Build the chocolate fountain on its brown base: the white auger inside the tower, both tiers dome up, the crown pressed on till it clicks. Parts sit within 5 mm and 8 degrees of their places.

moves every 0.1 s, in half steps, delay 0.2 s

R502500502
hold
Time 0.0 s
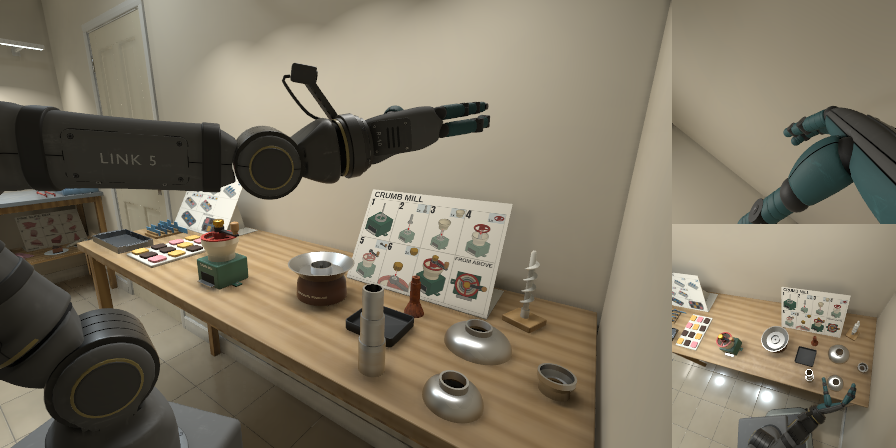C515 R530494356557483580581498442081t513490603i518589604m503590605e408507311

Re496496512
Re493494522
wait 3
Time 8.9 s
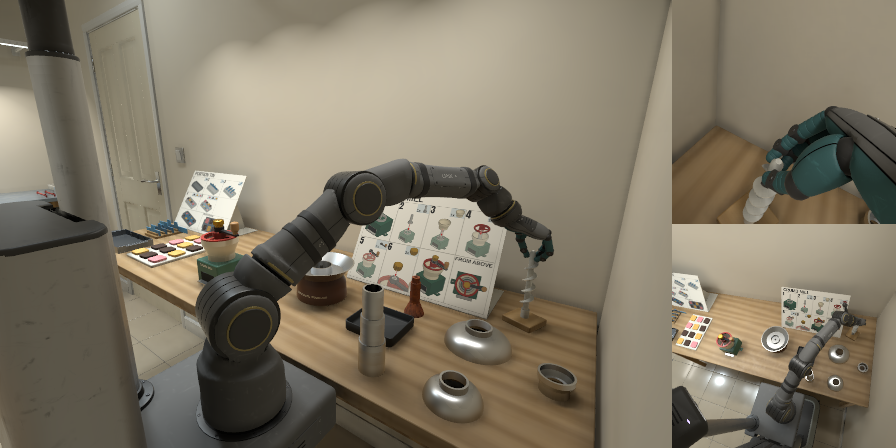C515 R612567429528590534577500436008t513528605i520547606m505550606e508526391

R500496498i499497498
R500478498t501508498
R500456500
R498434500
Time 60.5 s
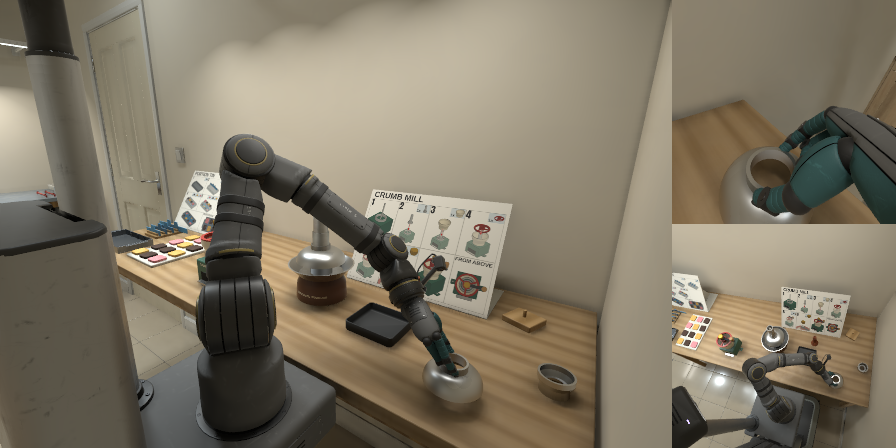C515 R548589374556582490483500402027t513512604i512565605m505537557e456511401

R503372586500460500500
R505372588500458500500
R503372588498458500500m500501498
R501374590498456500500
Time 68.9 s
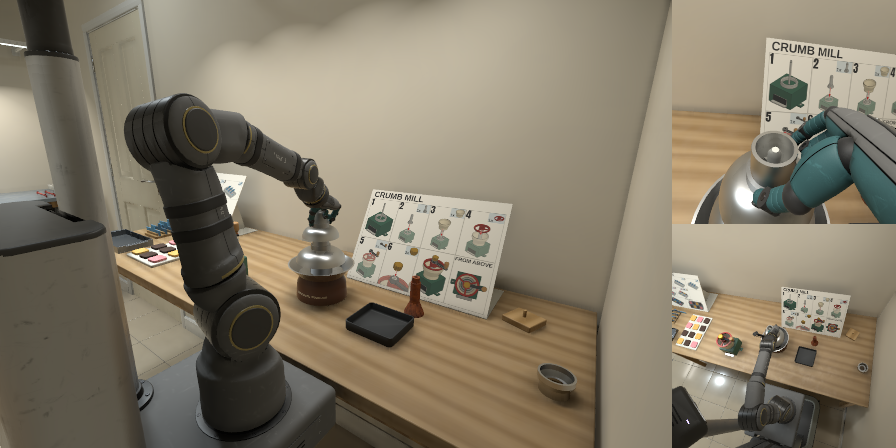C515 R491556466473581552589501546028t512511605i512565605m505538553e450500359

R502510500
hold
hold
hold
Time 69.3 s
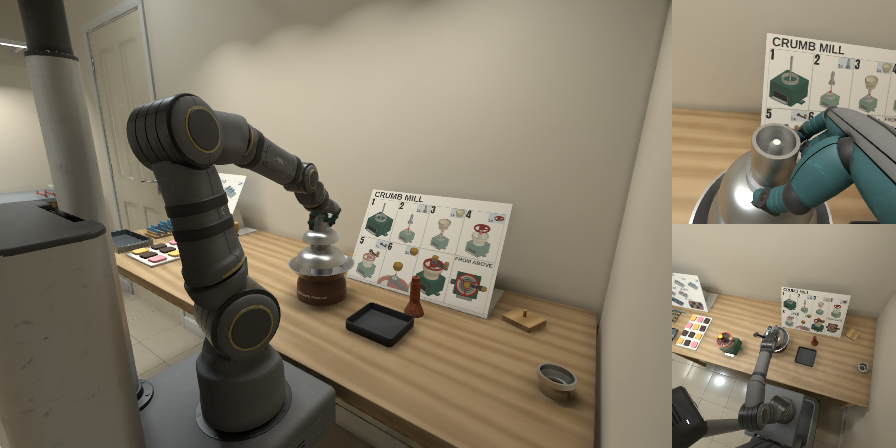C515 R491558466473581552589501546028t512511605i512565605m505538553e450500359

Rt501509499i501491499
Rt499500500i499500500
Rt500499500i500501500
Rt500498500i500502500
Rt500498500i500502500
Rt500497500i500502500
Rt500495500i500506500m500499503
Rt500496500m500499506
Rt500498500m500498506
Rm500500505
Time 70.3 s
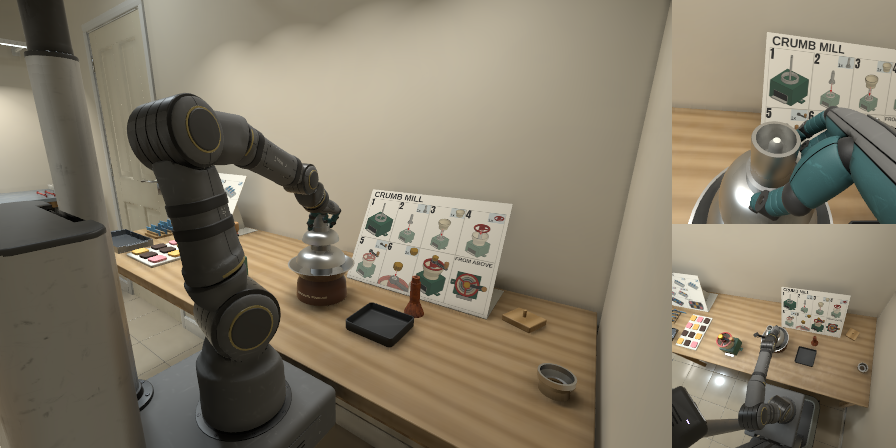C515 R491558466473581552589501546034t512507605i512569605m505538553e450500359

Rm500500504
hold
hold
R508480490t500494500i500506500
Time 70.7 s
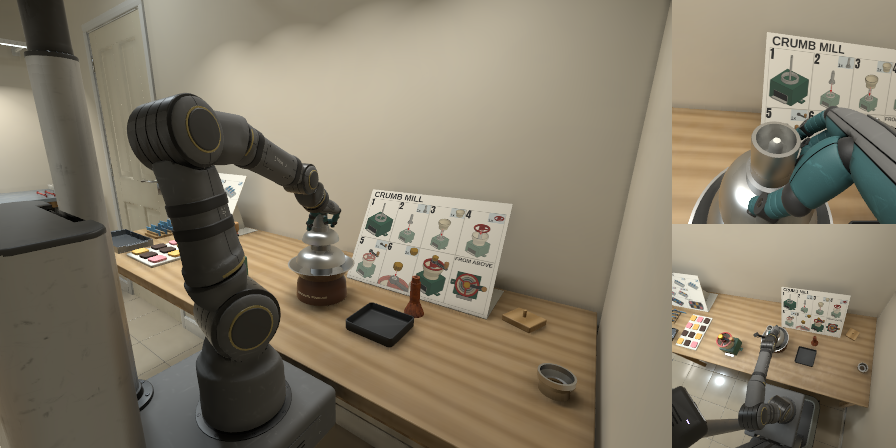C515 R491558466473581552589501546038t512505605i512573605m505536560e450500359

R515460477t500488500i500512500
R523436463500502502500t500488499i500513499
R532420453500506502500i501508499
R544406444498516502500
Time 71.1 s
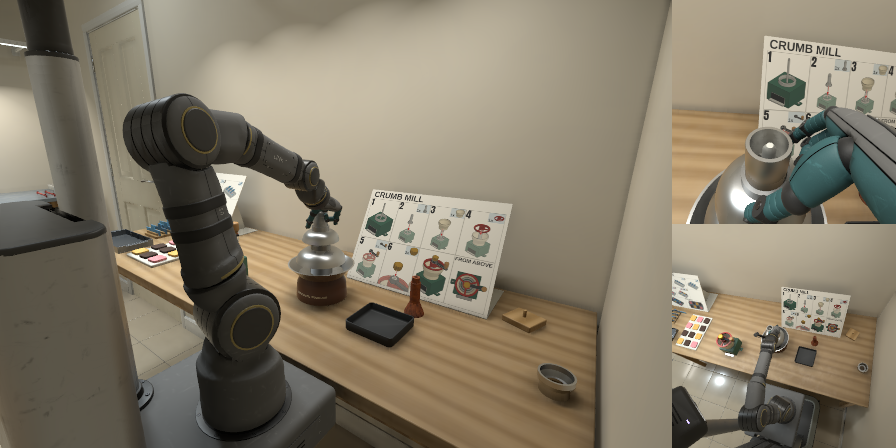C515 R492555464473581552589501545050t512497605i512582606m505536562e450500358

R556396440496528502500t500498500
R564388436494538502500
R568384434494542504500
R570382432492544504500
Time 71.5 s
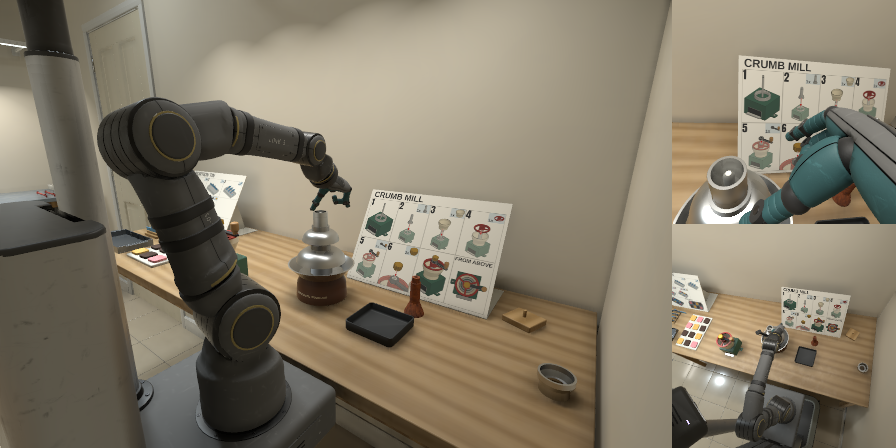C515 R499541456477581553593502537058t512491604i513587605m505536562e445502353

R574382430492546504500
R576388427492548502500
R580398427492550502500
R582410425492552502500
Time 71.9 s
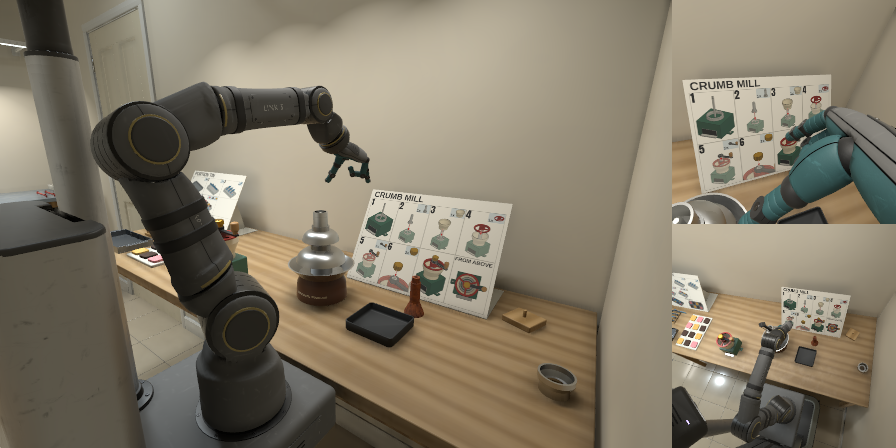C515 R511521444489583555599506512058t512491604i513587605m505536562e441502356

R584426425492552504500
R583442423492552504500
R581456423494552504500
R581472423492552502500
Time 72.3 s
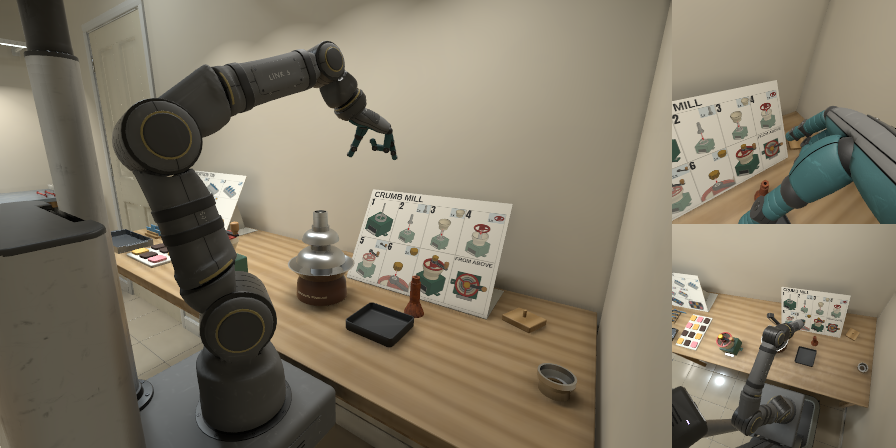C515 R522509434500585553599507488058t512491604i513587605m505536562e444501360

R581484423492554502500
R584498425492554502500
R584508425492552502500
R584518425492552504500
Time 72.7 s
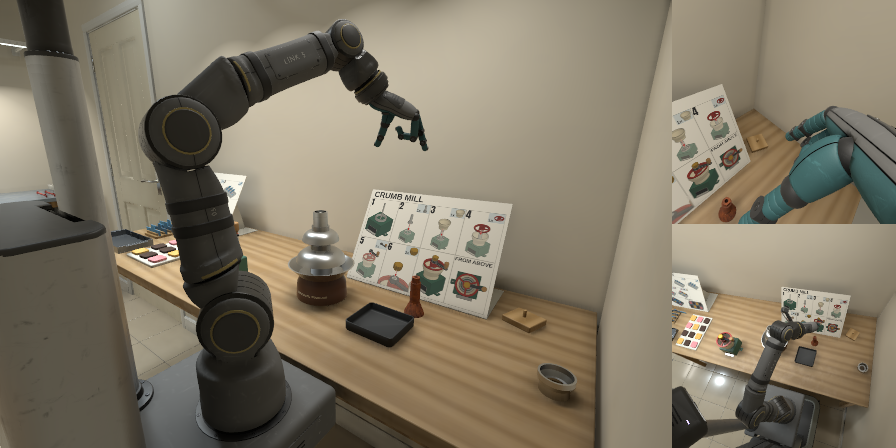C515 R535505422513587548591508460058t512491604i513587605m505536562e449500364

R582528425492552504500
R582540425492552504500
R582554425492552502500
R582572427492550502500
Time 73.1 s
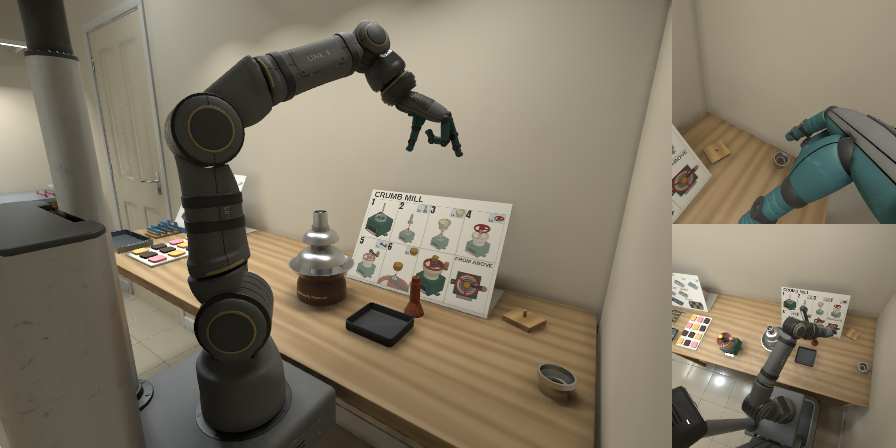C515 R548507410523589539577508436058t512491604i513587605m505536562e456499366

R580588427492550502500
R576604431492548502500
R570616438494544502500
R562626444494540502500
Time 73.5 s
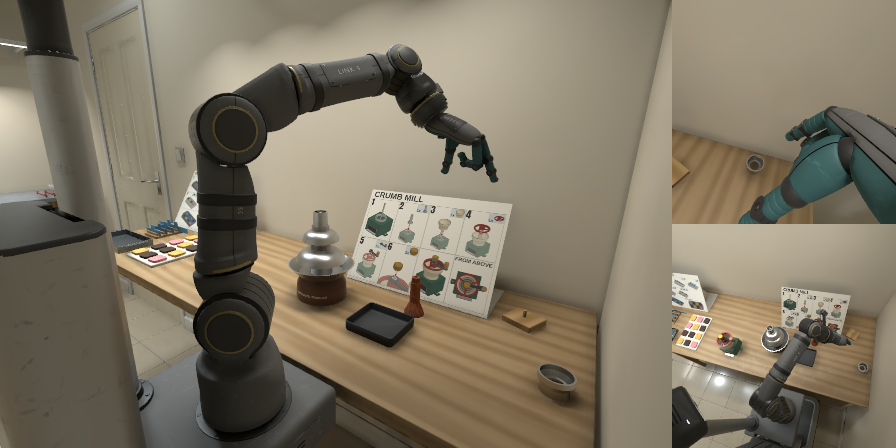C515 R561518398530591528557507418058t512491604i513587605m505536562e464499367

R556634450494536502500
R551638454496532502500
R547640458496530502500
R545640458496528502500
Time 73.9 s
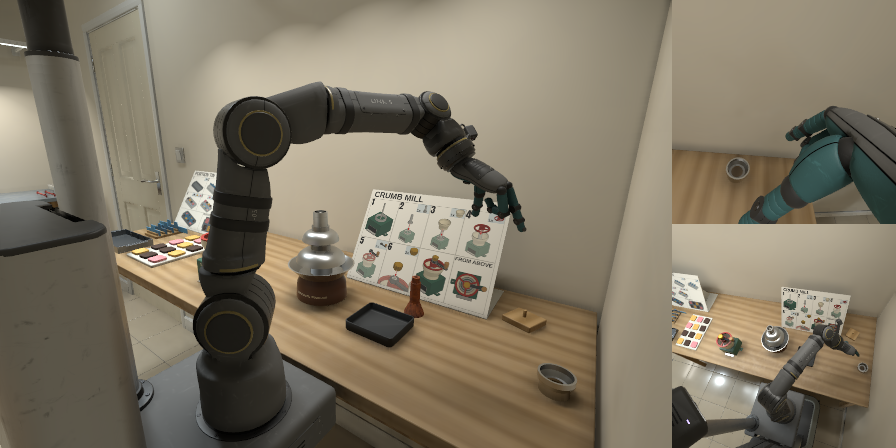C515 R571541388534592517535504407058t512491604i513587605m505536562e474500367

R545640458496528502500e580522495
R545640460496528500500
R545640460496528500500
R545636462496526500500
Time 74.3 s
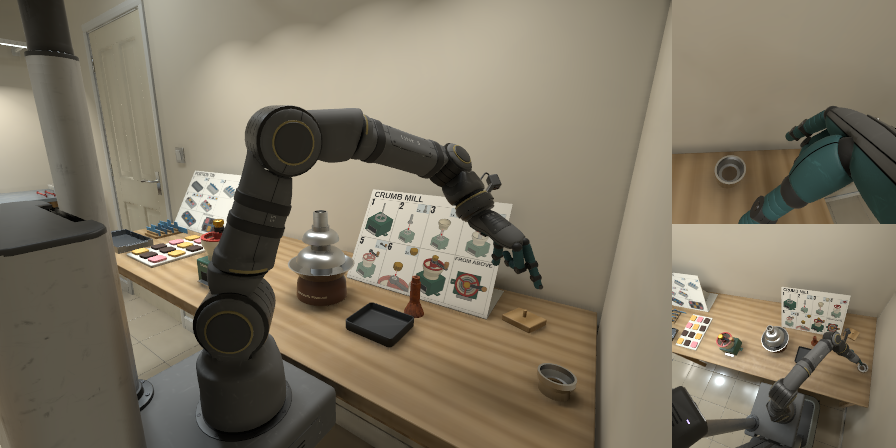C515 R578560382535593511522503403058t512491604i513587605m505536562e482501368

R541628465496524502500
R533606469496522502500
R525582477496516500500
R516550485498510500500
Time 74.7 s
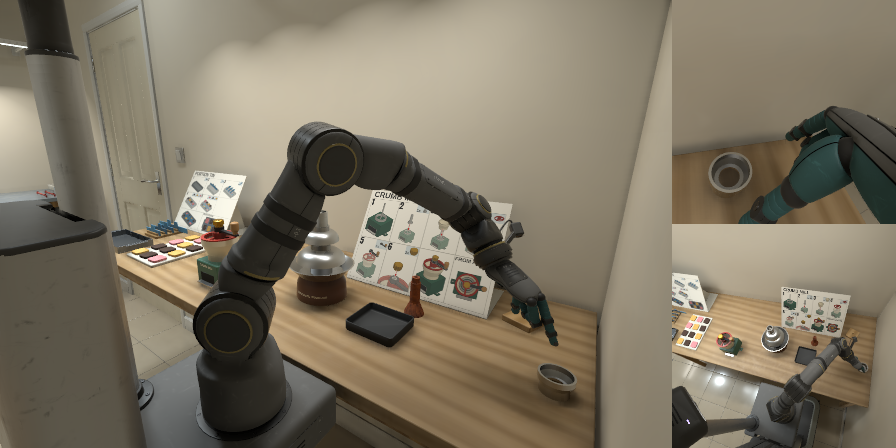C515 R584581376535593504508501400058t512491604i513587605m505536562e496507368

hold
hold
hold
hold
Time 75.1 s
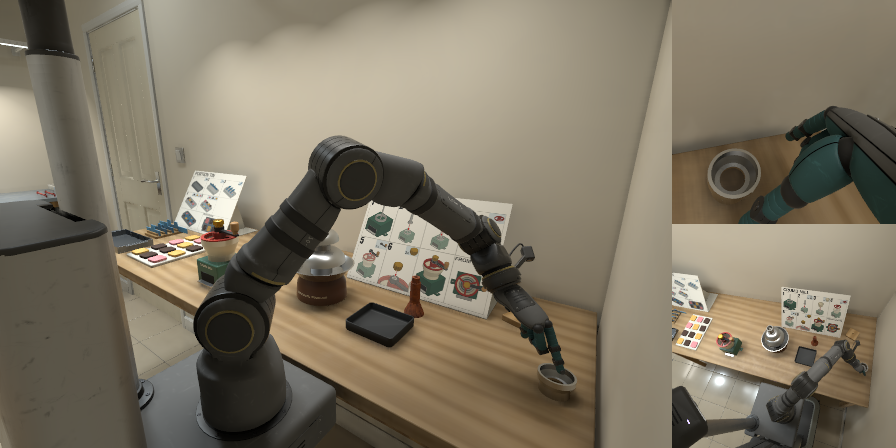C515 R587589373535594501502500400058t512491604i513587605m505536562e503512369

hold
hold
hold
R498498502
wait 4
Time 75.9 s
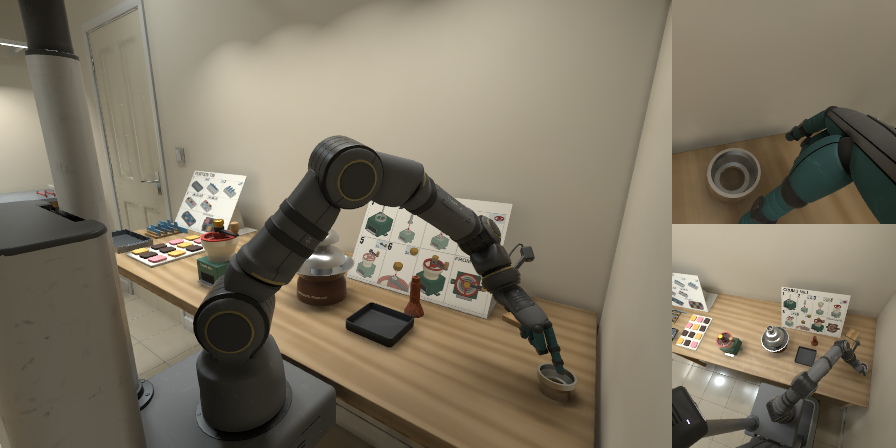C515 R587589373535594501502500400058t512491604i513587605m505536562e503512369

R516516499t500502501i499498501
R530532501t501509502i500492502
R542548501t500502501i500498501
R546554502t500505501i500493501
R538552501t500498499i500502499e540542503
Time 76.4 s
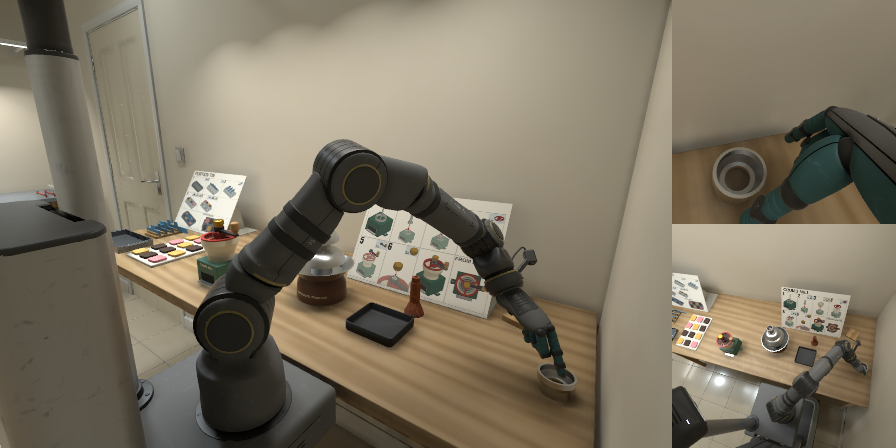C515 R589592373535594501502500400051t513496605i513583606m505536562e505514369

R526546501e532536501
R514532502
hold
hold
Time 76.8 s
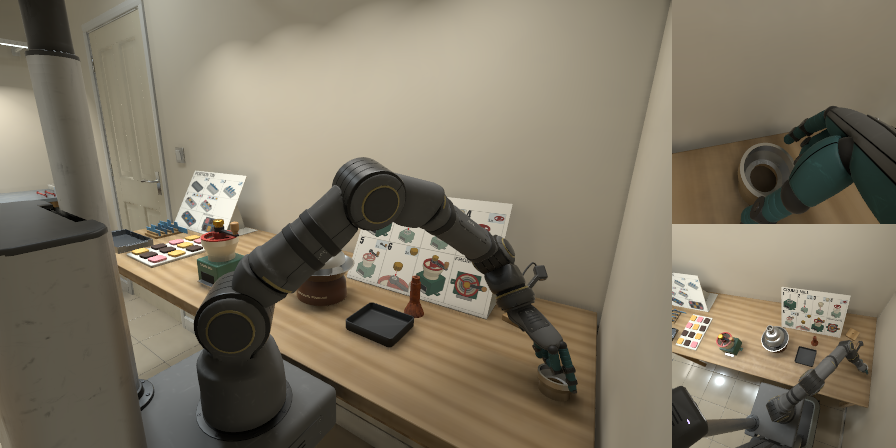C515 R595600374535594501502500400052t513496605i513583605m505536562e511520370

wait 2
Rt500504500i500496500
Rt500506500i500493500
Rt500506500
Rt500506500i500494500
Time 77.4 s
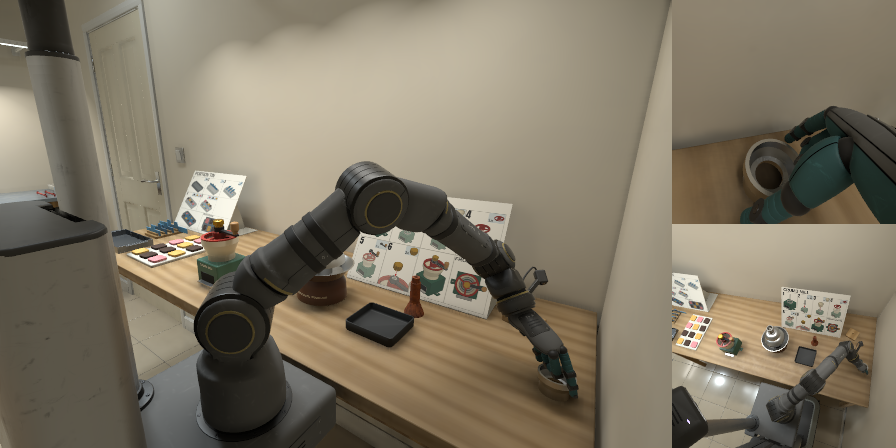C515 R595601374535594501502500400052t513495604i513583605m505536562e512522370

Rt500506500i500494500
Rt500506500i500493500
Rt500505500i500494500
Rt499500500i500498500
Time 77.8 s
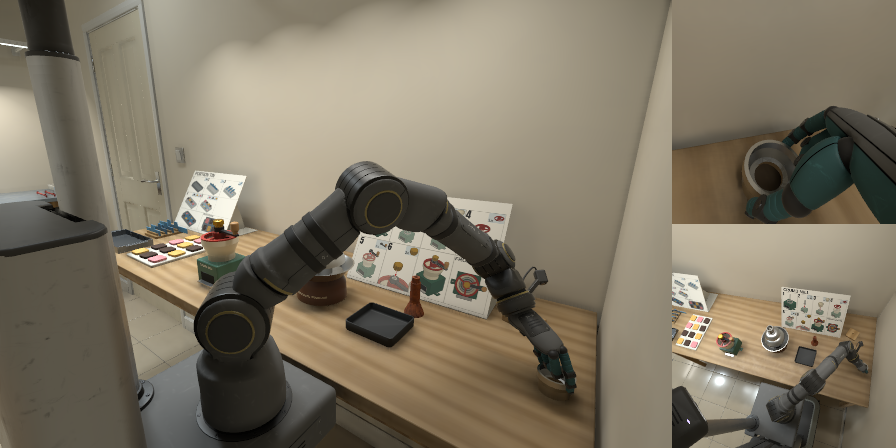C515 R595601374535594501502500400039t513504604i513574605m505536562e512522370

Rt500511500i501488500m500500499
Rt501524498i502476497m500500498
R500496500t502533494i503468493m500500497
R498480502500498500500
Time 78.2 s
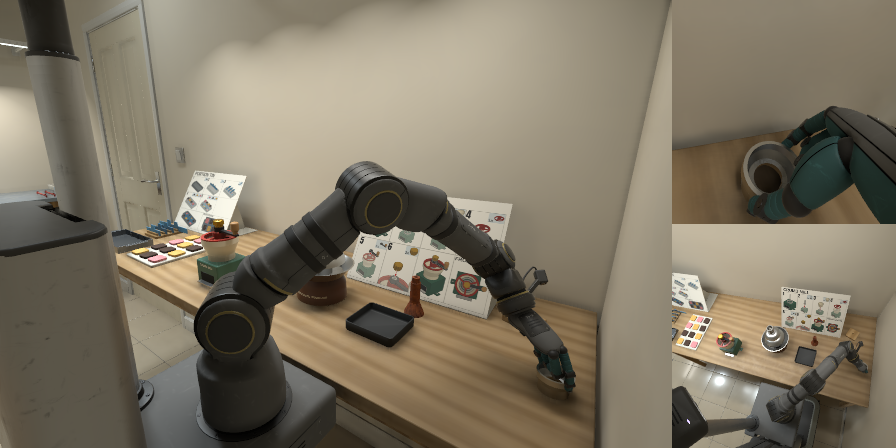C515 R595601374535594501502500400036t513505604i513571605m505536561e512522370

R490460508500496500500t503534493i503468492m500500497
R471444525500486500500t503533493
R447436546500476500500m500500497
R424436565500466500500
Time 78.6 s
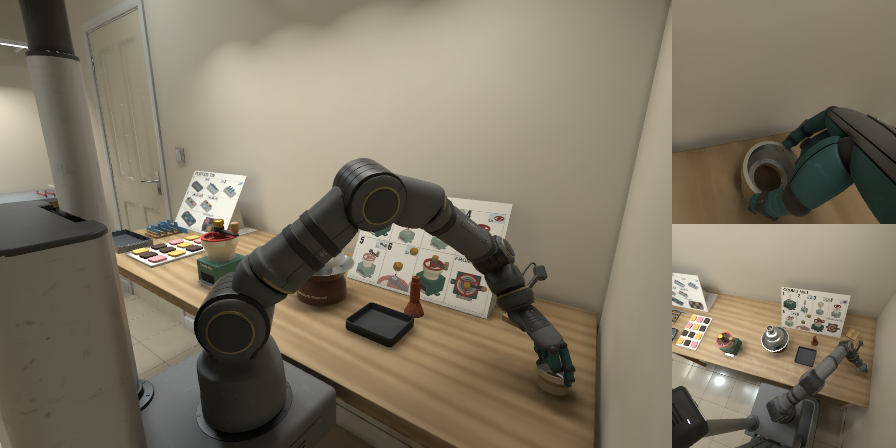C515 R594598374535594501504500400034t513507605i513570605m505536558e511521370

R411436579500460500500
R403436583500456500500m500500498
R399436587500454500500
R397436587500454502500
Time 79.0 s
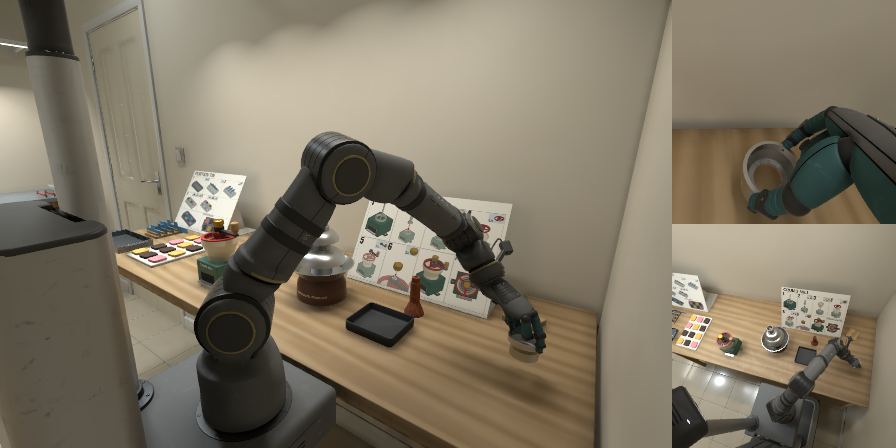C515 R582587386535593509524500403034t513507605i513570605m505536556e497508370

R397436587500454502500m500501498
R399436587500454502500
R399436587500454502500
R401436589500454502500
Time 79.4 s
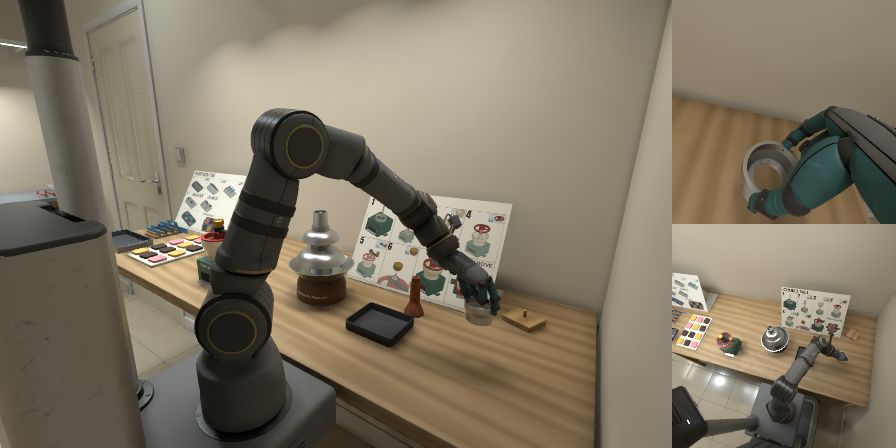C515 R568578398532593516544500410034t513507605i513570605m505537554e484502370

R401436589500454502500
R401436589500454500500
R399434589500452500500e410498489
R399434589500454500500e418502487
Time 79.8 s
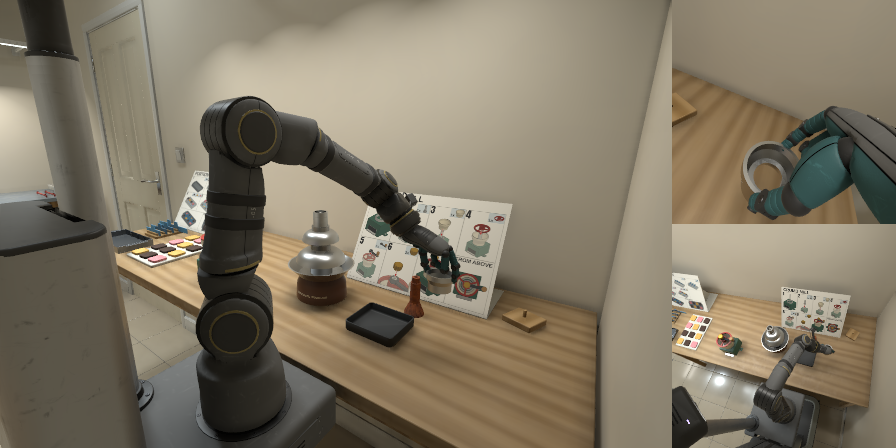C515 R550567413526593524567500426034t513507605i513570605m505537553e464499368

R401434589500454502500
R401436589500454502500
R403436589500452502500
R401436589500452502500
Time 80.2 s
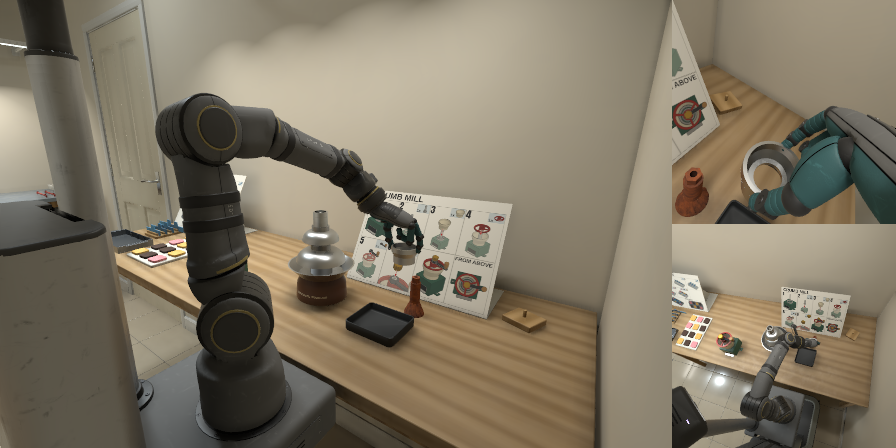C515 R536558426521593529582500442034t513507605i513570605m505537553e455499367

R401434589500452502500
R401434589500454502500
R403436589502454500500
R401440589500456500500
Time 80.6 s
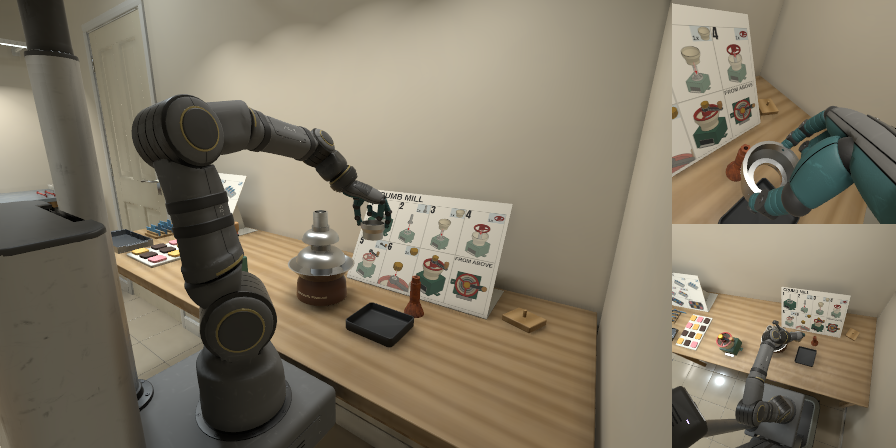C515 R520548440512593533594500465034t513507605i513570605m505537553e449500364

R401446591500458500500
R399460591500466502500
R405476587502476502500
R418490573502486502500
